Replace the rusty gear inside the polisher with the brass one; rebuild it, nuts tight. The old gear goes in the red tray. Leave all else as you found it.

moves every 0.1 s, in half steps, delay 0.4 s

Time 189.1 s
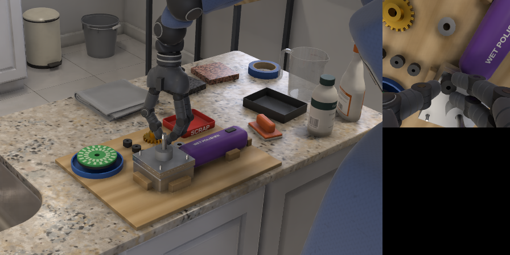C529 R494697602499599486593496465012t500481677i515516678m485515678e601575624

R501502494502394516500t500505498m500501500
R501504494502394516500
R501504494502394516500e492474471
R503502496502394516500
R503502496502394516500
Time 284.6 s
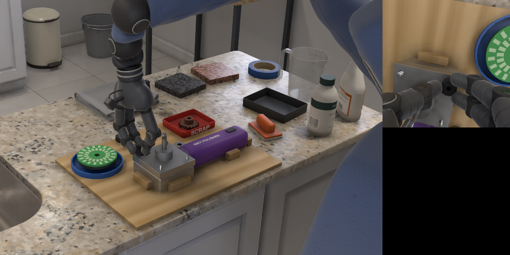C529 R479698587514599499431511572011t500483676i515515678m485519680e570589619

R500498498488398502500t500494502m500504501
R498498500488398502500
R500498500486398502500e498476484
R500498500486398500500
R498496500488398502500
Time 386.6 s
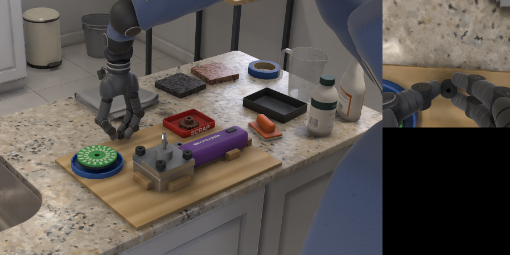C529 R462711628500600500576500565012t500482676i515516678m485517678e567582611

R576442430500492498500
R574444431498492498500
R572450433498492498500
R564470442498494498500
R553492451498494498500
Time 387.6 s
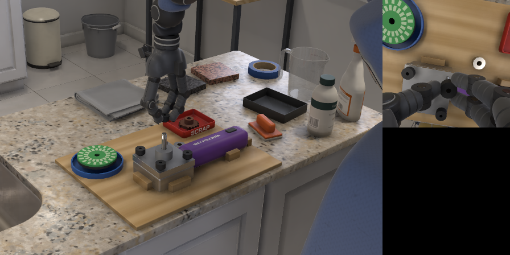C529 R494684601499600501568500573012t500482676i515516678m485517678e600567617

hold
hold
hold
R496510501500498500500
R494524503
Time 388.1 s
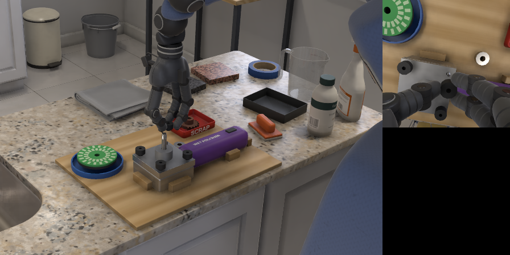C529 R495688600500600500568500573012t500482676i515516678m485517678e600568618

R494534503
R496532499
R500524498
R501518496
R500514498
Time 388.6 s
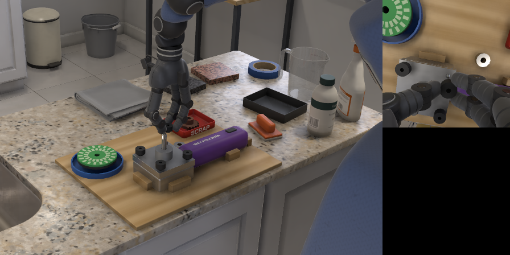C529 R495690600500600500567500574012t500482676i515516678m485517678e599570619

R500512498
R500506498
hold
hold
R498500498500542500500
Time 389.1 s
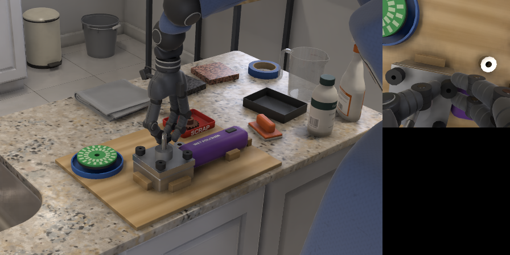C529 R494697601500600500567500574012t500482676i515516678m485517678e597574621

R498500500500582500500e498524518
R500502500500602500500
R500498500500602500500
R500498500500602500500e499530522
R500498500500602498500
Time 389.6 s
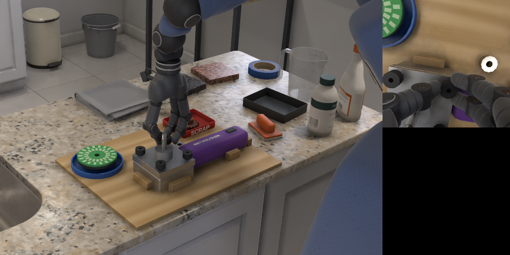C529 R494699601500600500575500567011t500482676i515516678m485517678e597575622

R502498500500604498500
R502498498500598500500e502528518
R500498498500562500500
hold
hold
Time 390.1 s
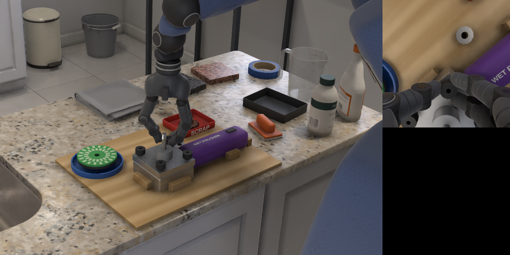C529 R494699601500600500600500491011t500482676i515515677m485517678e597582628

R500498498500500500500
Rt500506498i500496499m500495498
R501498496500498500500t500502499i500499499m500498499
R499498496500496500500t500499500i500501500m500501500
R499496496t500498500i500502500m500502500
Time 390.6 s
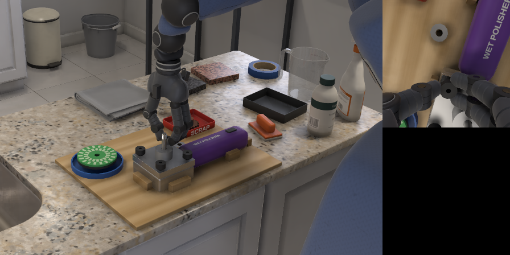C529 R494699602500600500580500440011t500482676i515515677m485517678e597585630

R499494496t500497500i500503500m500504500
R499486496t500497500i500503500
R501478496
R500476498
R500478498i500502500
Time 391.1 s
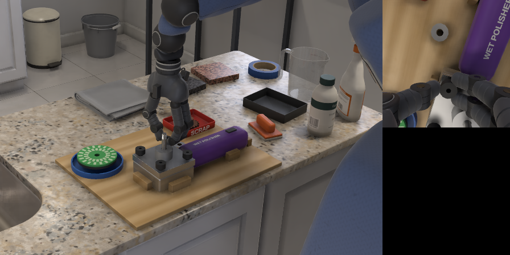C529 R494699602500600500580500441014t500481676i515516677m485518678e597585630

R498484498t500499500i500502500
Ri500502500
Rt500499500
R501498496m500501500
Rt500499500i500501500
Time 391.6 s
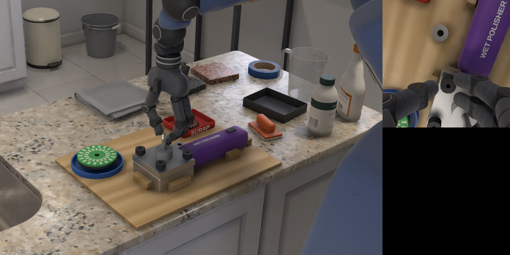C529 R494695602500600500581500441020t500478676i515520677m485522678e598583629

hold
R500498498498478502500t500504500i500496500m500496500
R500496498496440501500e508494499
R500496500492414503500e510478487
R498496498491404507500t500504500i500496500m500496500e512474485
R500498498491402509500t500501500i500500501m500499500
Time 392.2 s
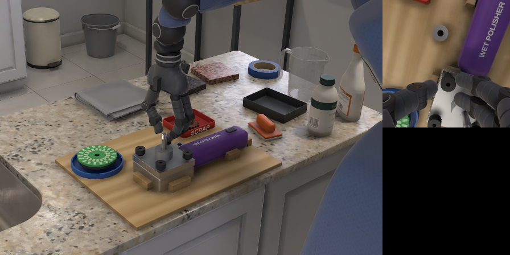C529 R494694601500600500581500442023t500476676i515522678m485522678e598583629

R500498500490402511500t500504499i500498500m500497500e512490498
R500498500490402511500t500500501i500501500m500501500
R500496498492402513500t500504499i500497499m500498499
R501496496498400514500t500499500i500499500m500501500e502480484
R503498496500398514500t500503499i500497500m500497500
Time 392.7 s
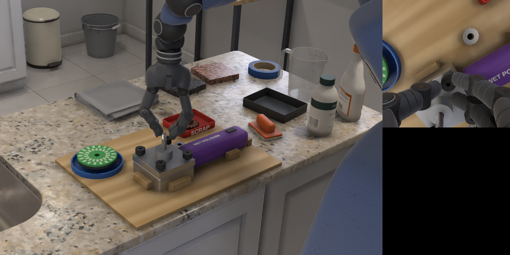C529 R494694601499600492600501508013t500482676i515517678m485517678e601578626

R503496494502398514500t500499501i500500501m500499501
R503498496502398514500t500502500i500499500m500499500e497472475
R502498498502396514500t500499501i500501500
R503498496502402514500
R503496496500428512500
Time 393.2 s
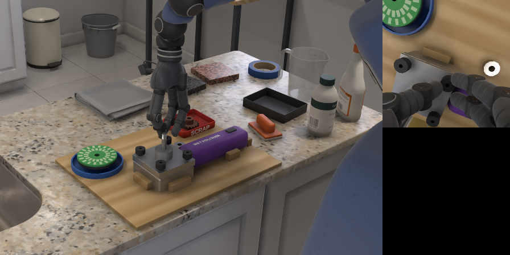C529 R494694601499599486547513587009t500484676i515515678m485516677e602573622

R502496498501452508500t500499500
R500498500501464504500m500500501
R499498496501464504500e492486485
R499498494501464506500e488468466
R501498496501468504500e478438426
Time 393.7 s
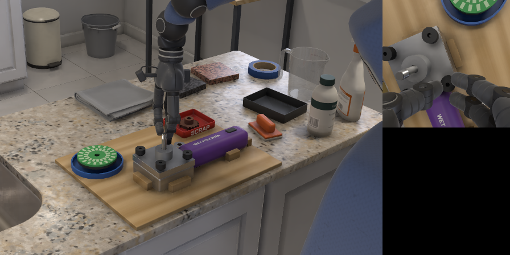C529 R495694601499599486470513594009t500484677i515516678m485515677e602566616

R501496496500480502500e477446432
hold
hold
hold
hold
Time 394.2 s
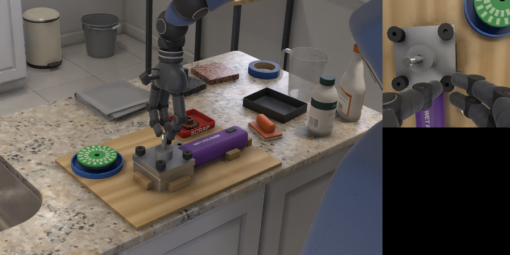C529 R495695602499599486444511582010t500483676i515516678m485516678e599557607

hold
hold
R499496494
hold
hold
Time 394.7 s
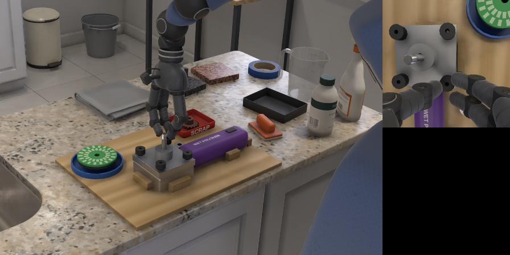C529 R495694602499599486441511580010t500483676i515516678m485516678e598554603

hold
R501512496
R501524494500506500500
R499520496501542494500e509558568
R499508496499582490500e523600610
R498506498498602486500e519598599
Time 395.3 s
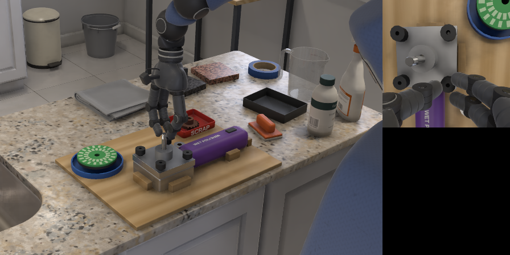C529 R495694601499599486441511580010t500483676i515516678m485516678e598554603

R498504498498606486500i500500501
R497504495498606484500m500498499
R497504495498604484500t500502500
R496504497498604484500i500499500e496534526
R496502499498604486500i500498500m500497499
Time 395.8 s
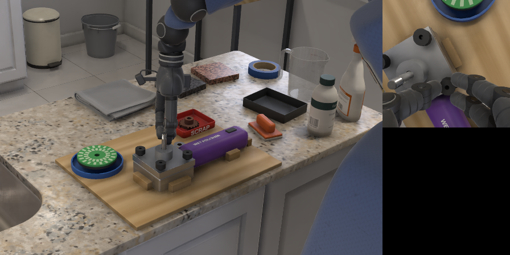C529 R495697601499599486494514599012t500482677i515516678m485517679e601568619

R498502500500604486500t500502500
R498502500500604484500i500498499
R498502500498604484500m500496499e495534522
R500502500498604484500t500503500
R500502500498604486500
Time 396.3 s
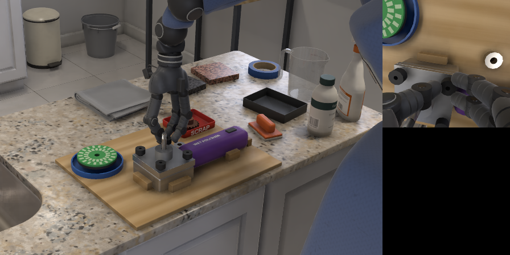C529 R494697601499599486571511569012t500482677i515516679m485517678e602578626

R500502500500602486500m500495498e498520512
R502502500500596486500e497510506
R500500498498594486500t500503499m500494498
R502500500498598486500t500504499i500497499e498530518
R502502500498602484500t500504498m500494498
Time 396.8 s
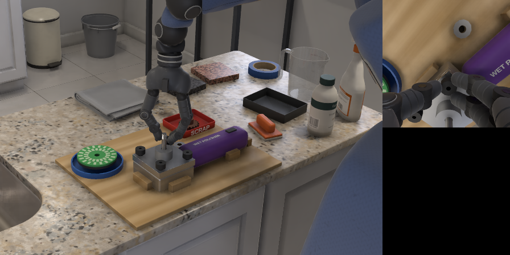C529 R494698602498599486597498475012t500482677i515516678m485517679e602586632

R502500498498602484500e498528516
R502500498498602486500m500493498
R502500498500600486500
R502500498498600486500m500492498e496528512
R502500498498600484500
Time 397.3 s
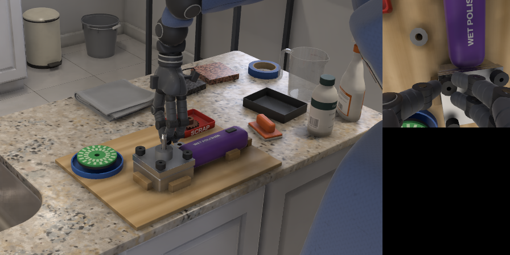C529 R494698602499599486542488410011t500483677i515516678m485517678e602591635

R501500496498600484500i500496498
R501500496498600486500i500495498e496526512
R502500498500600486500m500492497
R502500498500600486500
R500502498498596486500t500505498m500492497e495524509
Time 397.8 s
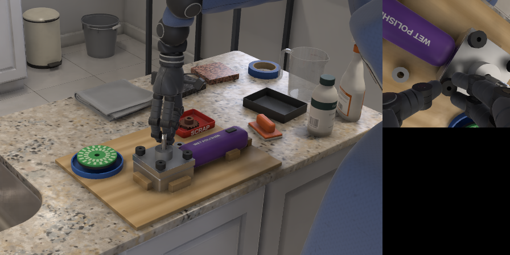C529 R495698602499599486455487412012t500483677i515517679m485517678e603597638

R500500498498594486500e497508504
R501500496498594486500e498504502
R501500496500598486500
R500500498500600486500t500506498i500496499m500493498e497522508
R500500498498600486500t500507498
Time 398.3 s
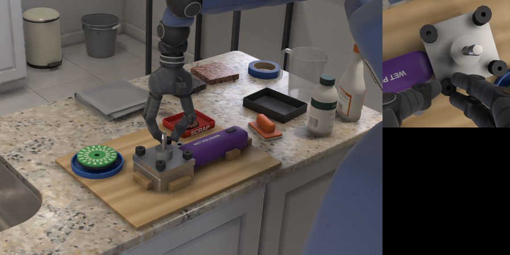C529 R495698602498599486402495479011t500482677i515516678m485515678e602603641

R500498498498596486500e495520507
R500488500499564490500m500494499
R502478500501524496500t500509497m500495499
R502478500501470504500
R502488498501428510500t500503499i500499500m500501500e503482492
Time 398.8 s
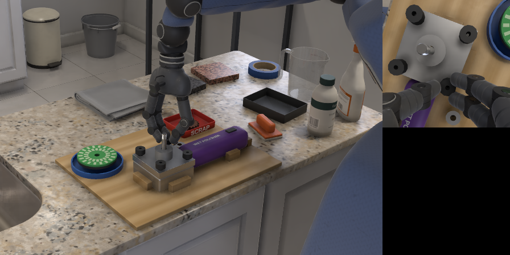C529 R495698601498599486416506554011t500481677i515515678m485514677e602606642

R500496498502406512500t500496501i500501500m500505501
R500498498502402514500t500495502i500503501
R500498500502402514500t500495501m500504501e503484494
R500498500502402514500t500497501
R498496500502400514500
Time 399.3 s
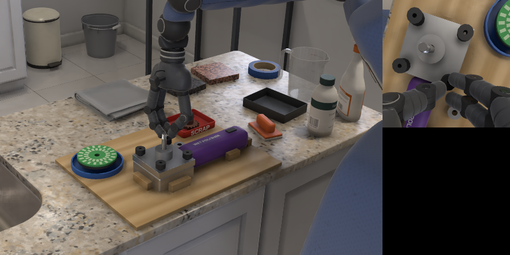C529 R496695602499599486413506549000t500489675i515512677m485510677e602604641

R498498498502402512500e500472486
R498498500502404512500e501460480
R498496498502404514500
R498496498502404514500e504478488
R498498500502402514500
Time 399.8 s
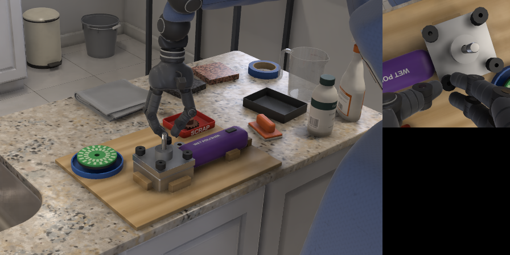C529 R496695602499599486404495472009t500483677i515515678m485515678e603599640

R498498500502402514500e498476486
R496498497502402514500
R497496495502400514500
R499496496502398514500e498476484
R499498496502402514500e497484490
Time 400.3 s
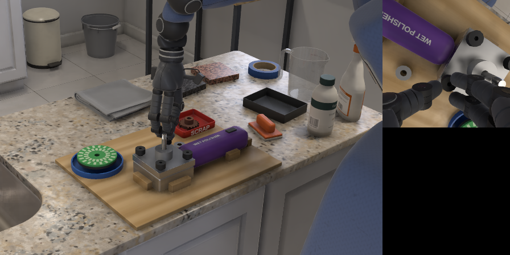C529 R495695603499599486461487409009t500483677i515515678m485515678e603591635

R499498496502406514500
R497498495502406514500
R499498496502402514500
R499496494502398514500
R499496494502398514500e497472479
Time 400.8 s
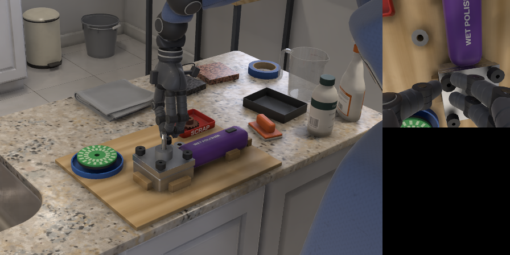C529 R494695603499599486549488414009t500483677i515515678m485515678e603584631

R499496494502398514500
R501496494502398514500
R501496494502396516500e499472478
R501498494502396516500
R501496496502396516500
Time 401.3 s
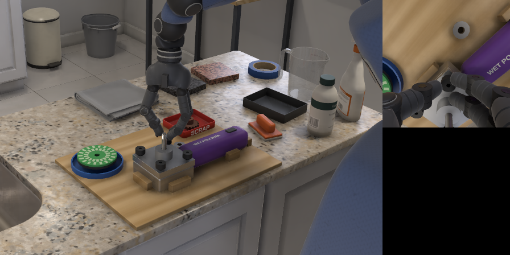C529 R494695602499599486599499484009t500483677i515515678m485515678e602578627

R503498496502396514500
R503498496502398514500e494470471
R503498494502398514500
R503496496502398514500
R503496496502398514500
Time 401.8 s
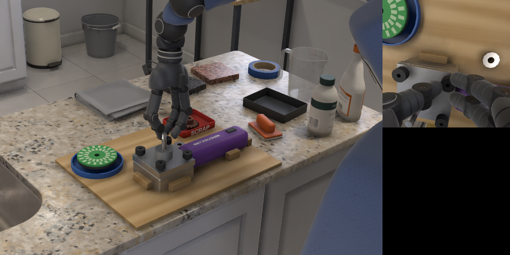C529 R494695602499599486564512576009t500483677i515515678m485515678e602570621

R502498498502400514500
R500498498502404514500e485458449
R500498498501432510500e482456443
hold
hold
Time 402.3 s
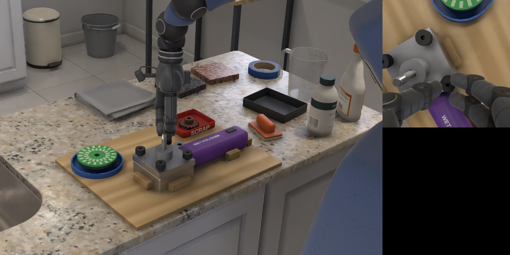C529 R495695601499599487476513596009t500483677i515515678m485515678e601562612

R502498500500500500500
hold
hold
R499508494
R499520492500508500500
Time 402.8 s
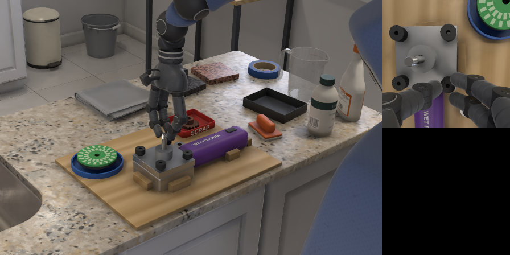C529 R495695601499599486441510580009t500483677i515515678m485515678e598555603

R499518494499542494500e499534538
R499506496499580490500
R499506496498600486500
R497504495498604486500i500501500
R497504495498604484500t500501500
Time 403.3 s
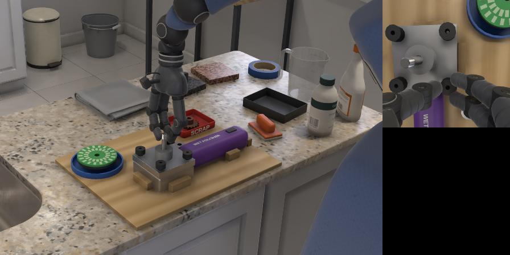C529 R495697601499599486442511581010t500483677i515515678m485515678e598556604

R496504497498604484500e499536534
R496504497498606484500
R496504497498604486500m500498500
R498504500500604486500e502538533
R498504500500604484500
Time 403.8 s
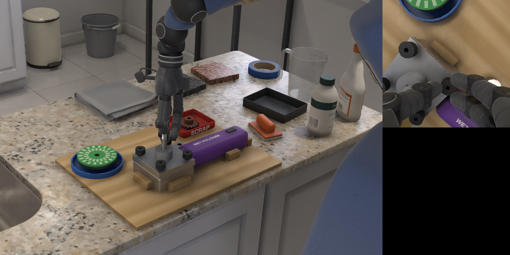C529 R495697601499599486521514597011t500483677i515515678m485517678e600565615

R498504500498604484500m500497499e498536528
R500504500498604486500i500500501m500496499
R500504500498606486500
R502504500498606484500i500499500m500495498e496536526
R502504500498604484500
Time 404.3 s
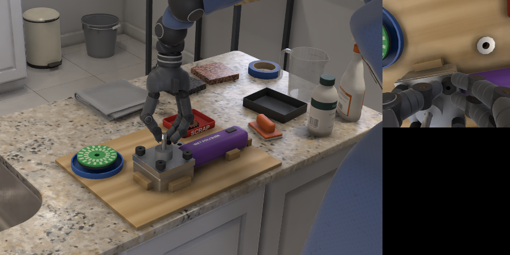C529 R494697601499599486595506532011t500483676i515517678m485518679e601573622

R502504498498604484500i500498499m500494498
R502504498498606484500i500497499e499536522
R502504498498604484500m500494498
R502502498498604484500
R502502498498604486500i500497499e499532520
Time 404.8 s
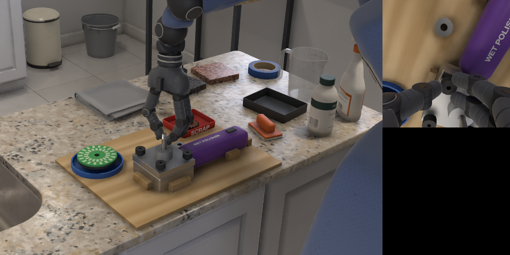C529 R494698602498599486582493443012t500483677i515517679m485517679e602581629

R502502498498604486500t500502500i500496499m500494498
R502502498498602486500
R502502498498600484500t500503499e496530516
R502502498498600484500
R502502498498600484500i500496498e496526512
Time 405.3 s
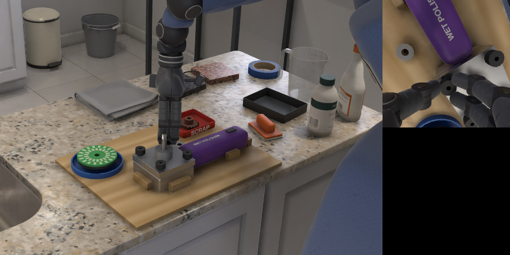C529 R495698602498599486511486402012t500482677i515517679m485516678e603589634

R502502498498600486500t500504499
R503502496500600486500
R503502496500600486500e496526512
R501502496498602484500t500505498i500496499
R501502496498600484500
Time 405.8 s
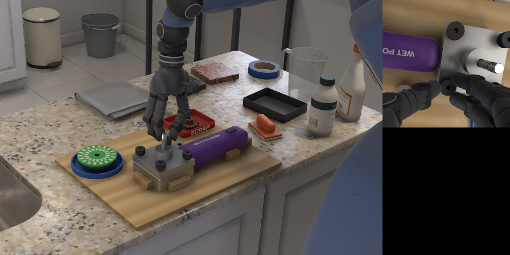C529 R495698602499599486422490438012t500481677i515516678m485516678e603595638

R501502496498600486500e495526509
R501502496498600486500t500506498
R501500496498600486500e495524509
R500496498498582488500t500507497m500496500
R500484500499546492500t500508497e495520507
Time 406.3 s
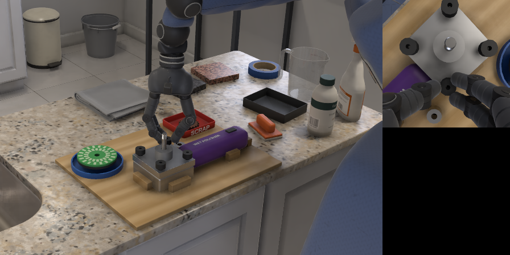C529 R495698601499599486402502521012t500481677i515515678m485515677e602602640

R502478500500496500500i500497499e498508502
R502484500501446506500e502494498
R502492498502416512500t500498501i500501500m500502500e503484494
R500496498502404514500t500495502i500502501m500504501e503484494
R500498500502402514500i500503501
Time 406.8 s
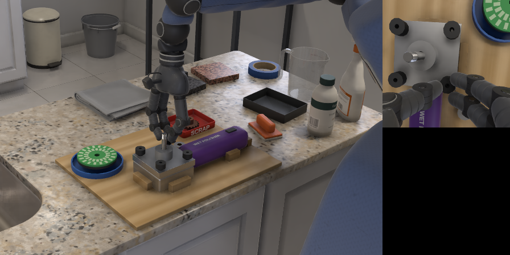C529 R495696601499599486435510575005t500486676i515514678m485513678e601606642

R498498500502400514500
R498498500502402514500e501482492
R498498498502402514500m500501500
R500496498502402514500
R500498500502402514500e501480490
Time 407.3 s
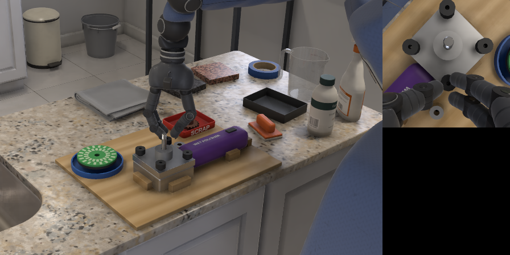C529 R496695602499599486400500508008t500484676i515515678m485515678e603603641

R498498500502400514500
R498498498504400515500
R496498497502402514500e497480490
R496496497502402514500
R496496497502402514500
